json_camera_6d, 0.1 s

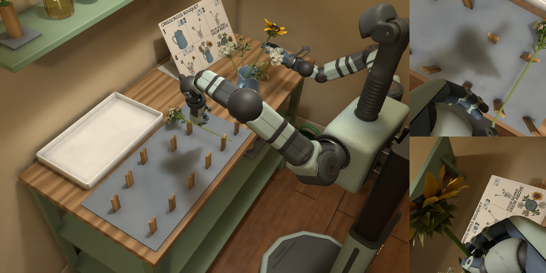R 257 -384 1697, -88 -17 -44, -28 -56 78, 4, tips 12 32 105, 20 48 106, 5 49 106, -9 35 53. L 8 -81 1425, 55 -3 83, 39 -88 -29, 20, tips 12 -23 104, 20 -55 106, 6 -56 105, -8 -34 55. Base. Camera 1184, 0 -70 -71
{"right": {"position": [0.257, -0.384, 1.697], "rotation": [0.378, -0.809, -0.450, -0.281, -0.564, 0.777], "gripper": 0.004, "thumb": [0.012, 0.032, 0.105], "index": [0.020, 0.048, 0.106], "middle": [0.005, 0.049, 0.106], "ring": [-0.009, 0.035, 0.053]}, "left": {"position": [0.008, -0.081, 1.425], "rotation": [-0.737, -0.481, 0.476, 0.388, -0.877, -0.286], "gripper": 0.020, "thumb": [0.012, -0.023, 0.104], "index": [0.020, -0.055, 0.106], "middle": [0.006, -0.056, 0.105], "ring": [-0.008, -0.034, 0.055]}, "base": [0.000, 0.000, 0.000]}

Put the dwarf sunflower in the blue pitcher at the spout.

{"right": {"position": [0.249, -0.368, 1.709], "rotation": [0.373, -0.821, -0.432, -0.288, -0.546, 0.787], "gripper": 0.000, "thumb": [0.013, 0.036, 0.104], "index": [0.020, 0.046, 0.105], "middle": [0.005, 0.047, 0.105], "ring": [-0.009, 0.035, 0.053]}, "left": {"position": [0.008, -0.081, 1.425], "rotation": [-0.736, -0.481, 0.476, 0.387, -0.876, -0.287], "gripper": 0.020, "thumb": [0.012, -0.023, 0.104], "index": [0.020, -0.056, 0.106], "middle": [0.006, -0.056, 0.105], "ring": [-0.008, -0.034, 0.054]}, "base": [0.000, 0.000, 0.000]}
